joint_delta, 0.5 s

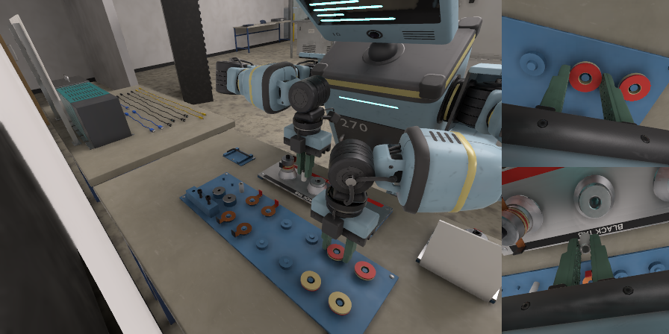R joints 131 20 -90 110 -78 91 -89, 414 -30 965, 0 -1 -100, 2 100 -1, 13. L joints 126 32 -97 94 96 -86 61, 538 146 908, -1 0 -100, 1 100 0, 37. Torso joints 372. Base. Camera 882 293 1347, -55 -64 -54, -72 69 -7

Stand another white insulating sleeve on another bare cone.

R504466500497504491530496 L500500500501500501500494 B500500500
